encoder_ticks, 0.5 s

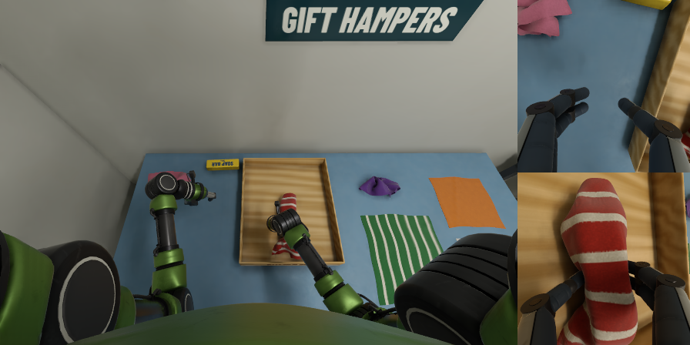R joints -29 -16 98 6 -63 107, 381 -129 67, 31 -44 -84, 0 -89 46, 46, tips 0 -32 145, 12 30 146, -12 32 146. L joints 14 -9 109 43 -95 85, 438 228 173, 17 -1 -99, 13 -99 3, 40, tips 0 29 146, 12 -28 147, -12 -28 147. Torso joints 805. Base. Head 0 60. Camera 98 0 993, 50 0 -87, 0 -100 0
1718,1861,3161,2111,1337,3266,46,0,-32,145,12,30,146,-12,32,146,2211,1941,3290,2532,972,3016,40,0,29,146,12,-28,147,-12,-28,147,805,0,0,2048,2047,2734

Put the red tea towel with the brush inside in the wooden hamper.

1702,1873,3130,2156,1381,3269,31,0,-15,140,12,17,143,-12,18,144,2211,1941,3290,2532,972,3016,41,0,28,146,12,-28,147,-12,-29,147,805,0,0,2048,2047,2733
